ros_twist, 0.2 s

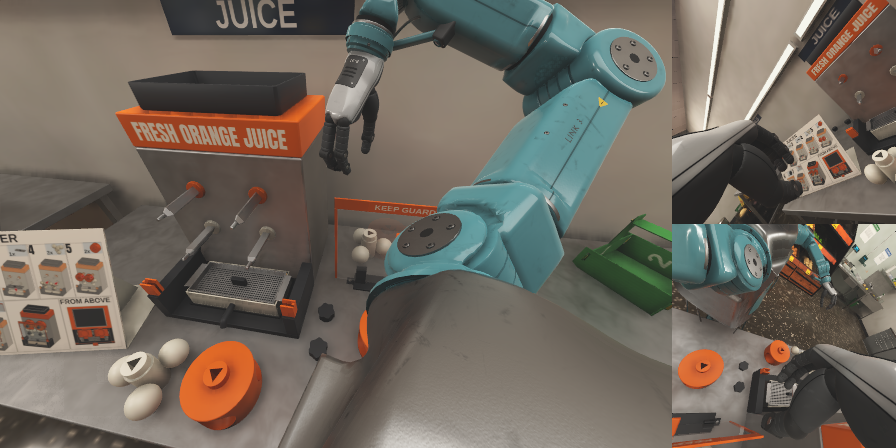R 240 -428 440, -1 -25 -97, 32 92 -24, 46, tips 15 17 124, 24 77 125, 7 78 125. L 487 180 312, 45 -35 -82, -65 50 -57, 24, tips 15 -27 125, 24 -66 125, 7 -66 125. Base. Head -65 39. Camera 115 -78 594, 32 -70 -63, -91 -42 0

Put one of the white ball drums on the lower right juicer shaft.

right_twist: {linear: {x: 0.037, y: -0.210, z: 0.022}, angular: {x: 0.00, y: -0.24, z: -0.52}}
right_gripper: {position: 0.062}
right_thumb: {thumb_x: 0.000, thumb_y: -0.005, thumb_z: 0.000}
right_index: {index_x: 0.000, index_y: 0.007, index_z: 0.000}
right_middle: {middle_x: 0.000, middle_y: 0.006, middle_z: 0.000}
left_twist: {linear: {x: 0.000, y: 0.000, z: 0.000}, angular: {x: 0.00, y: 0.00, z: 0.00}}
left_gripper: {position: 0.023}
left_thumb: {thumb_x: 0.000, thumb_y: 0.000, thumb_z: 0.000}
left_index: {index_x: 0.000, index_y: 0.000, index_z: 0.000}
left_middle: {middle_x: 0.000, middle_y: 0.000, middle_z: 0.000}
cmd_vel: {linear: {x: 0.000, y: 0.000}, angular: {z: 0.00}}
head: {pan: 0.00, tilt: 0.00}
